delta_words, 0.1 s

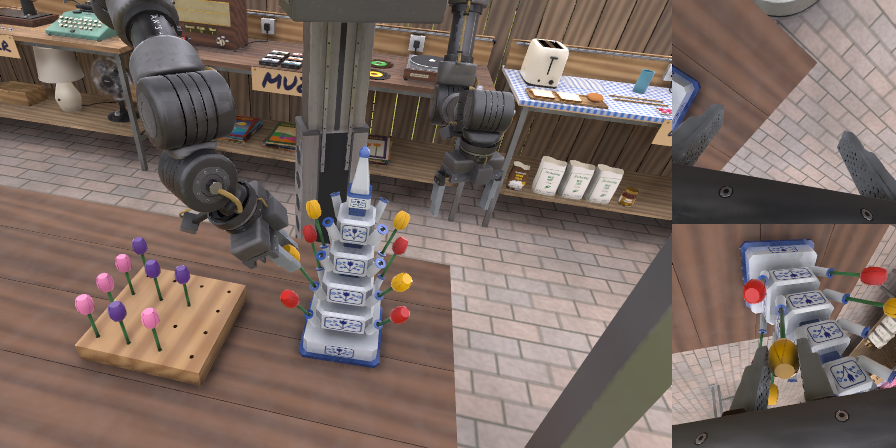R -44 423 490, 50 82 29, -18 -23 96, 26. L 295 469 732, 0 100 0, 96 0 28, 110. Camera 691, 4 59 81, 100 -7 0

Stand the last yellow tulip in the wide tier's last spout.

R right 2 down 3 away 1 close 6
